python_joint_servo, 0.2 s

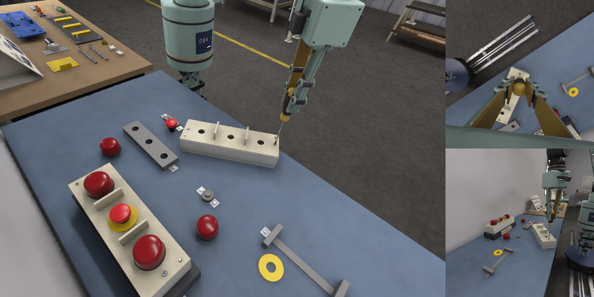R joints 24 49 72 0 58 107, 895 -388 236, 1 -1 -100, 75 -66 1, 30. Torso joints 226. Base. Camera 1085 -895 569, -43 53 -74, 72 69 8
arm.servo_j([0.421, 0.862, 1.262, -0.004, 1.011, 1.873])
arm.gripper.move(0.030)
torso.move(0.226)
base.move(0.000, 0.000, 0.000)

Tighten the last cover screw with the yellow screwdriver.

arm.servo_j([0.421, 0.871, 1.248, -0.007, 1.027, 2.228])
arm.gripper.move(0.020)
